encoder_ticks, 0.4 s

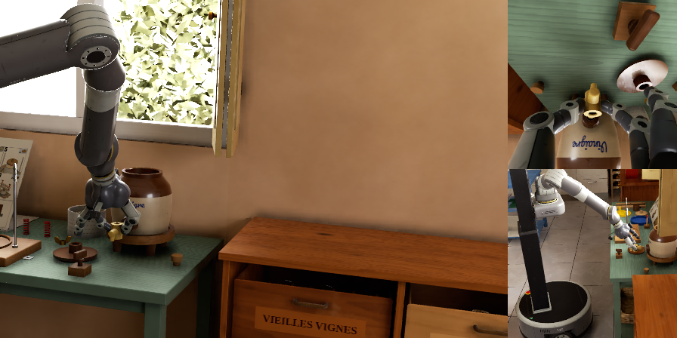R joints 89 66 52 114 70 -26 158, 536 -378 827, 52 -13 -84, 30 95 3, 22, tips 0 -23 175, 30 97 176, 0 22 177, -30 95 177. Torso joints 797. Camera -1320 -562 1320, 98 -9 -17, -8 -99 6
3065,2795,2644,3344,2846,1755,3849,22,0,-23,175,30,97,176,0,22,177,-30,95,177,797

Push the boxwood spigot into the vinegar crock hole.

3049,2795,2639,3327,2864,1762,3840,8,0,-4,167,30,97,176,0,-8,164,-30,94,177,797
